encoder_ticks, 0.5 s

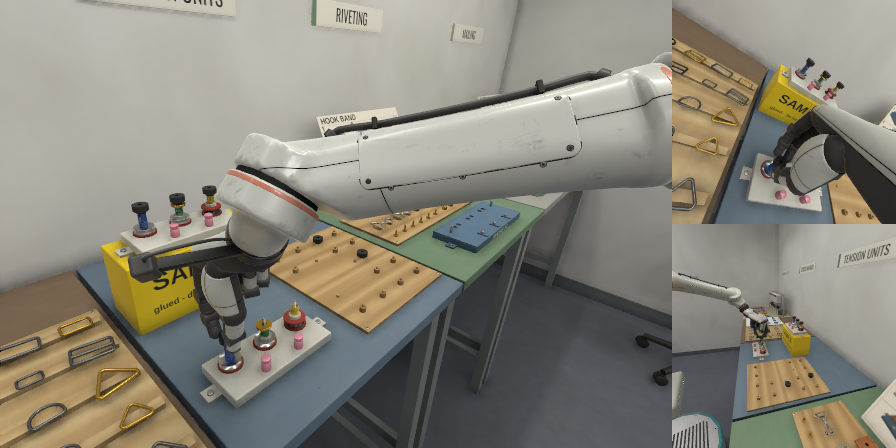R joints -12 8 98 -50 58 45, 670 48 73, 1 -2 -100, 85 -53 2, 16, tips 21 46 177, 34 84 178, 9 84 178, -14 61 79, -31 59 72. Torso joints 334. Camera 369 363 441, 37 -83 -42, -90 -43 5
1910,2139,3167,1478,2711,2564,16,21,46,177,34,84,178,9,84,178,-14,61,79,-31,59,72,334

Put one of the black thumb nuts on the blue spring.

1909,2141,3165,1476,2714,2564,22,21,43,177,34,88,178,9,86,178,-14,61,79,-31,59,72,334
